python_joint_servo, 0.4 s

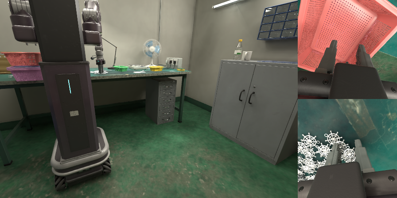R joints 14 50 39 94 1 -2 106, 355 -261 771, 0 0 -100, -86 51 0, 31. L joints 12 8 21 127 -1 24 0, 326 244 1013, -1 1 -100, 19 -98 -1, 41. Torso joints 770. Base. Camera -1108 -65 963, 84 -43 -32, -45 -89 2
right.servo_j([0.240, 0.865, 0.672, 1.647, 0.020, -0.039, 1.848])
right.gripper.move(0.031)
left.servo_j([0.201, 0.144, 0.372, 2.211, -0.015, 0.420, 0.004])
left.gripper.move(0.041)
torso.move(0.770)
base.move(0.000, 0.000, 0.000)

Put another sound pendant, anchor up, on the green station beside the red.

right.servo_j([0.243, 0.876, 0.674, 1.637, 0.012, -0.042, 1.854])
